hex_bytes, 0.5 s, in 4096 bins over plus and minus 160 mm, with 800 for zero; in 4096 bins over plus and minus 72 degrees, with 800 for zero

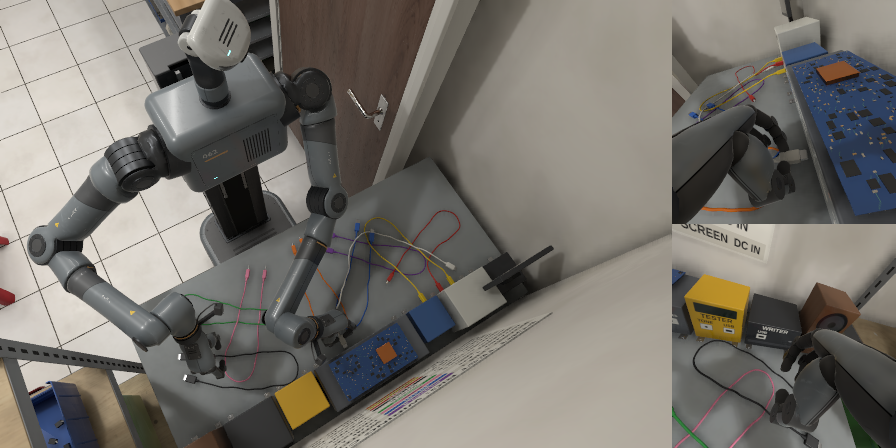R -213 1205 88, 23 97 12, 14 9 -99, 13, tips 17 26 108, 26 67 109, 6 44 75, -13 40 67. L 110 1302 147, 22 94 -27, -74 -2 -67, 3, tips 17 -32 108, 25 -58 110, 6 -45 63, -13 -42 57. Base. Camera 1342, 7 93 36, 100 -7 0

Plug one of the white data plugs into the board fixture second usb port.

800800800800800800DDC80080080080080080080080080080080080089382582A80E8027C5FFF8008008007FF80D7DD8008008007FF7F47F4800800800
